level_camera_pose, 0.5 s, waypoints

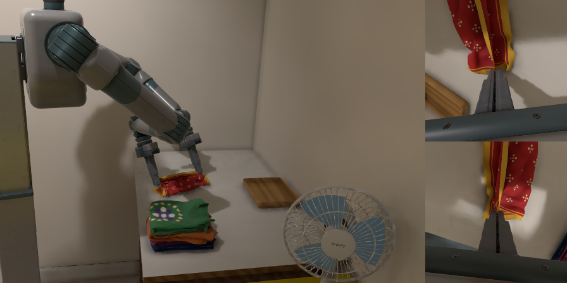R -198 720 1584, 32 91 -24, 55 -39 -73, 2. L -23 719 1728, 37 87 -33, -53 49 70, 2. Base. Camera 1539, 2 32 95, 100 -5 0
R450680646532591476555461427002 L494680682537587467447549570002 B500500500

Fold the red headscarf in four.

R449684647534590474555458427000 L493684683539585465449552568001
